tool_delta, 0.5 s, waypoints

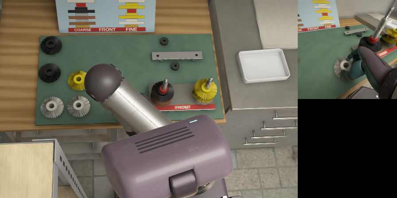R 40 1367 560, -38 87 33, 65 0 76, 22, tips 16 21 124, 16 72 125, 7 44 70, -10 40 62, -21 39 56. Base. Camera 1411, 7 92 39, 100 -8 0

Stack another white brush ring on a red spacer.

R551507402500500500485t500507499i500492499m500500495r500501496l500501496 B500500500
